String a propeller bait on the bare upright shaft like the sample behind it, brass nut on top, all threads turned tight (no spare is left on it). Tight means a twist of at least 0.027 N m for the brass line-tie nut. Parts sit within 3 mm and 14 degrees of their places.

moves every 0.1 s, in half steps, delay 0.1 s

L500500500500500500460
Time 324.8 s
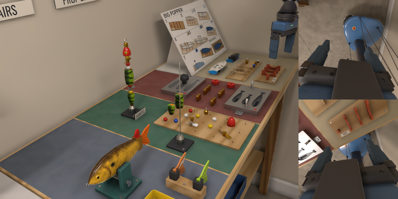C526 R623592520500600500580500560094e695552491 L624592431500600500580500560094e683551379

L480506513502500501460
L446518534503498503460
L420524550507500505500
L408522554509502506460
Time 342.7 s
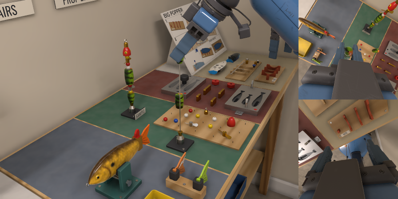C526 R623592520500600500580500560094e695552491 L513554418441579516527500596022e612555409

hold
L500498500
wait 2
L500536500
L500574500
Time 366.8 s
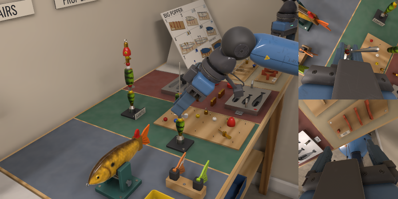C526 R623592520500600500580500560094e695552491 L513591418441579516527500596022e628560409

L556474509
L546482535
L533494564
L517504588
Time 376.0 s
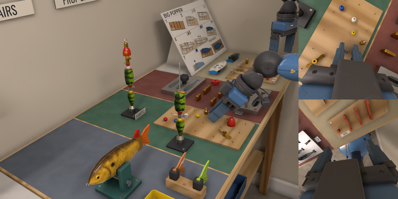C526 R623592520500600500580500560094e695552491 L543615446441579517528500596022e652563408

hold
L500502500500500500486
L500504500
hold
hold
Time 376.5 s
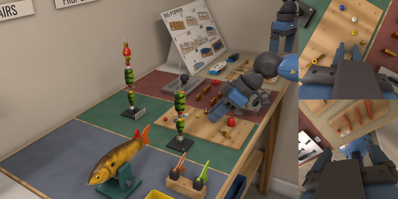C526 R623592520500600500580500560094e695552491 L543616446441579517528500596013e652563408

hold
hold
hold
L500462500
L499422497500498500500
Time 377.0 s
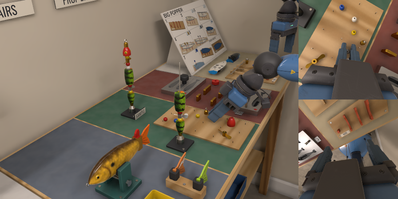C526 R623592520500600500580500560094e695552491 L543613446441579517528500596012e652563408

L498402495
L494394493500496500500
L490390492500494500500
L485392488500492500500
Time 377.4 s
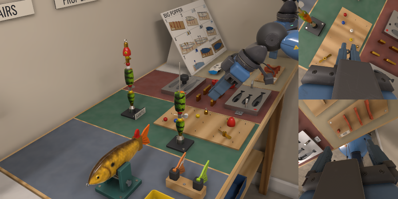C526 R623592520500600500580500560094e695552491 L542590445440579516525500597012e649563409

L481394482500490500500
L477396476500490500500
L469400469500488500500
L460406460500488500500
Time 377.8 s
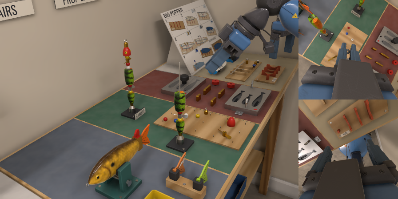C526 R623592520500600500580500560094e695552491 L536567440439578511518500598012e637562413

L449418450498488499500
L437436441498488499500
L428462433500488500500
L427484430500490500500
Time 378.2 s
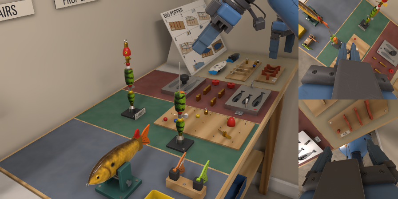C526 R623592520500600500580500560094e695552491 L523553427439579506509500600012e619558414

L437500441
L457508457
L479508477
L494502493
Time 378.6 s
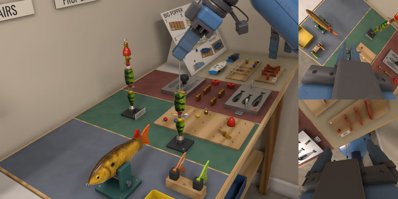C526 R622592520500600500580500560094e695552491 L513554417439579504507500600012e613555411

L501498503500498500500
L501498503
hold
hold
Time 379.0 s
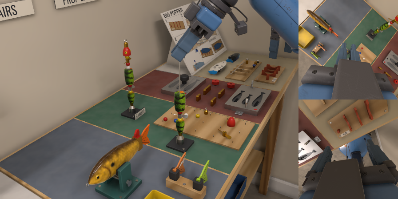C526 R623592520500600500580500560094e695552491 L513554418439579504506500600012e613555411

L500506500
L500512500
L500510500
hold
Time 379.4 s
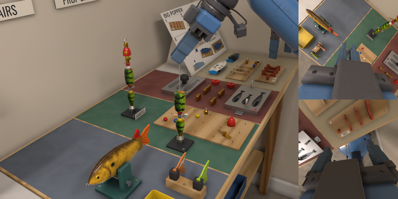C526 R623592520500600500580500560094e695552491 L513556418439579504506500600012e613556411

hold
hold
L500526500
L500554500
L500572500
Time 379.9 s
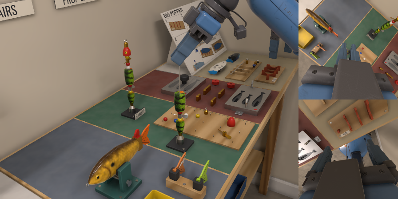C526 R623592520500600500580500560094e695552491 L513560418439579504506500600012e616557411

L500572500
L502560501
L503542499500500500510
L501520498
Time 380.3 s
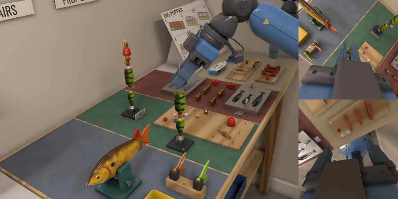C526 R623592520500600500580500560094e695552491 L513574418439579504506500600012e622559411

hold
hold
hold
hold
